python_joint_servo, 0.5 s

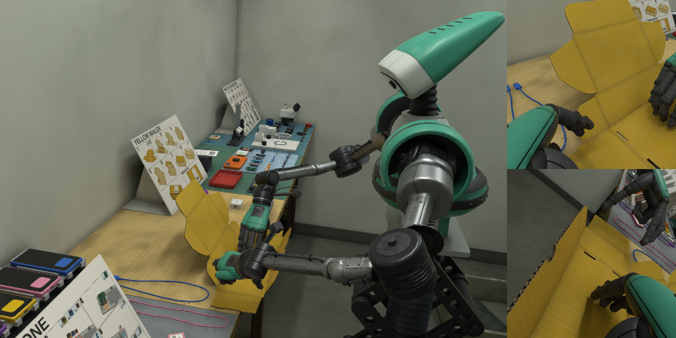R joints 42 34 -58 95 74 -62 -43, 428 -23 822, 0 1 -100, 7 100 1, 94, tips 15 -8 124, 21 102 125, 4 101 126, -12 102 122, -28 101 104. L joints 25 74 -50 109 105 -25 -5, 429 202 863, -11 -54 -83, -94 32 -8, 96, tips 15 9 124, 24 -103 125, 6 -103 126, -10 -40 66, -22 -39 60. Torso joints 299. Base. Camera 204 1251 1540, 18 -92 -33, -97 -22 6
right.servo_j([0.736, 0.589, -1.005, 1.665, 1.287, -1.080, -0.753])
right.gripper.move(0.094)
right.move_thumb(0.015, -0.008, 0.124)
right.move_index(0.021, 0.102, 0.125)
right.move_middle(0.004, 0.101, 0.126)
right.move_ring(-0.012, 0.102, 0.122)
right.move_little(-0.028, 0.101, 0.104)
left.servo_j([0.445, 1.289, -0.866, 1.899, 1.826, -0.435, -0.082])
left.gripper.move(0.096)
left.move_thumb(0.015, 0.009, 0.124)
left.move_index(0.024, -0.103, 0.125)
left.move_middle(0.006, -0.103, 0.126)
left.move_ring(-0.010, -0.040, 0.066)
left.move_little(-0.022, -0.039, 0.060)
torso.move(0.299)
base.move(0.000, 0.000, 0.000)

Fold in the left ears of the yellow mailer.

right.servo_j([0.720, 0.563, -1.014, 1.588, 1.292, -1.049, -0.816])
right.move_index(0.021, 0.101, 0.125)
right.move_middle(0.004, 0.101, 0.125)
left.servo_j([0.445, 1.198, -0.853, 1.754, 1.932, -0.484, -0.052])
left.move_index(0.024, -0.103, 0.126)
left.move_little(-0.021, -0.039, 0.061)
